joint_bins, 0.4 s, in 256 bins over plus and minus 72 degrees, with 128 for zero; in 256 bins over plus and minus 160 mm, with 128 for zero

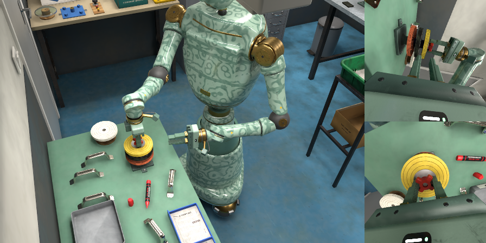R joints 58 -15 -15 55 130 140 3, 575 -52 136, 1 1 -100, 58 82 1, 35. L joints 9 28 -42 104 76 3 35, 465 43 111, 75 -66 -1, 1 0 100, 21. Torso joints 374. Base. Camera 1256 728 1220, -57 -45 -69, -62 79 0

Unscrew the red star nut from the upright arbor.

129 131 122 128 136 127 104 153 128 128 128 128 128 128 128 50 128 128 128 128
